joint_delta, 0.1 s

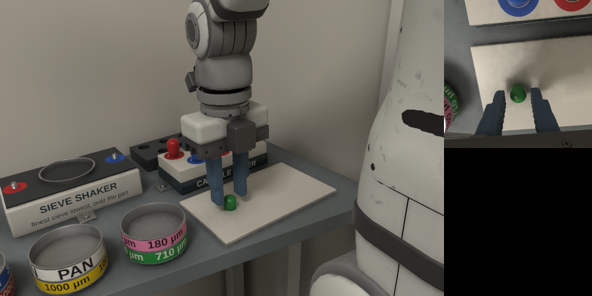R joints 7 -7 139 0 49 -8, 348 -32 34, 0 0 -100, 3 -100 0, 29. Torso joints 323. Camera -38 210 305, 78 -47 -41, -54 -84 -5

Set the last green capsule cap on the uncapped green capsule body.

R500512509500479500500
